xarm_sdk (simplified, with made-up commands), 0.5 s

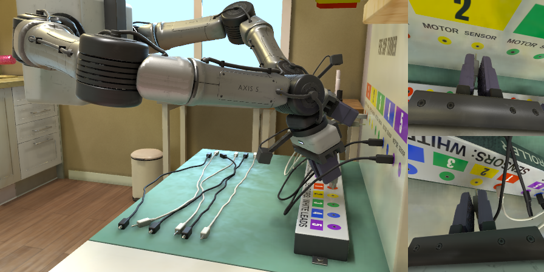R 669 -227 90, 38 25 -89, -54 84 0, 10. L 719 -37 171, 89 -3 -45, -3 -100 0, 10. Base. Camera 628 -980 323, -26 94 -22, 96 27 1
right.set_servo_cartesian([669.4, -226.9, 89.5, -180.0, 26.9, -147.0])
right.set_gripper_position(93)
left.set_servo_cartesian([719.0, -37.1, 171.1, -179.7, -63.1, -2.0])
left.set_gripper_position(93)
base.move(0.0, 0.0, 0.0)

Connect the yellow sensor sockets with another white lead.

right.set_servo_cartesian([669.2, -224.8, 89.1, -179.9, 26.8, -146.9])
right.set_gripper_position(3)
left.set_servo_cartesian([718.7, -37.4, 171.8, -179.7, -63.1, -1.9])
left.set_gripper_position(3)
base.move(0.0, -0.1, 0.0)
